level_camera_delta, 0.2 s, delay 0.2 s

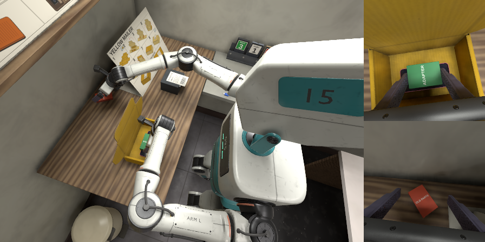R -362 808 593, -57 79 23, 37 -1 93, 124. L -89 837 315, -30 95 8, 24 0 97, 83. Base. Camera 874, 8 88 47, 100 -9 0

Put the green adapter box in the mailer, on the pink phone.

R500500500 L500501500500500500516 B500500500
